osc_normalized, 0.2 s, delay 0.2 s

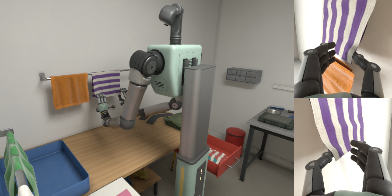R 656 -79 1133, 79 8 61, -61 -6 79, 40, tips 0 -30 145, 23 28 147, 0 28 146, -23 28 146. L 675 122 1128, 75 -25 61, 59 -18 -79, 40, tips 0 30 145, 23 -28 147, 0 -28 147, -23 -28 147. Base. Camera -529 866 1550, 65 -70 -30, -74 -68 1

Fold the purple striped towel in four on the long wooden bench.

[0.010, -0.002, 0.031, 0.000, 0.000, 0.000, 0.37, 0.000, 0.000, 0.000, 0.000, 0.000, 0.000, 0.000, 0.000, 0.000, 0.000, 0.000, 0.000, 0.008, -0.002, 0.030, 0.000, 0.000, 0.000, 0.37, 0.000, 0.000, 0.000, 0.000, 0.000, 0.000, 0.000, 0.000, 0.000, 0.000, 0.000, 0.000, 0.000, 0.000, 0.000]
